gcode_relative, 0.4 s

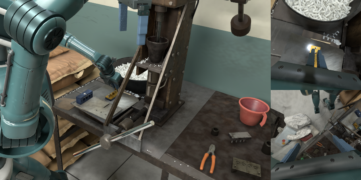R 358 -213 596, 0 0 -100, 0 100 0, 110. L 537 358 102, 42 28 -87, 56 -83 0, 9. Base. Camera 87 -818 800, 38 78 -49, 91 -41 6

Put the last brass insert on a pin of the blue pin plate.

T2 G91 G1 X1.3 Y0.9 Z-1.4 A0.0 B0.0 C-0.4 S0.0
